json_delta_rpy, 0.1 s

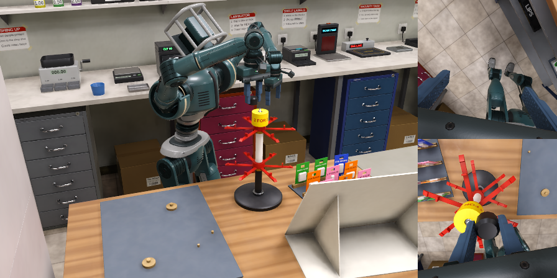R 481 -279 437, -1 1 -100, -51 -86 0, 33. L 328 257 244, 0 0 -100, 0 -100 0, 110. Base. Camera 1074 -1483 907, -49 76 -42, 85 53 -3

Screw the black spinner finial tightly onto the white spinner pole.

{"right": {"position": {"x": 2.7, "y": 11.4, "z": 5.0}, "rotation": {"roll": -0.2, "pitch": -0.1, "yaw": 1.0}, "grip": 0.00}}
